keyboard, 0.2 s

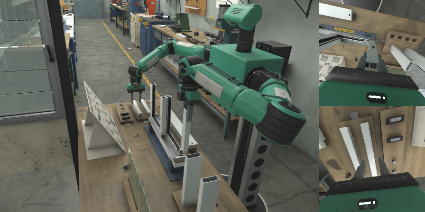R -138 687 1472, 0 100 0, -95 0 -30, 40. L 123 469 871, -1 100 -1, 30 0 -95, 30. Base. Camera 1577, 1 44 90, 100 -2 0

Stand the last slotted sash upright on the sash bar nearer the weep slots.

L> a10 f2 w19 x10
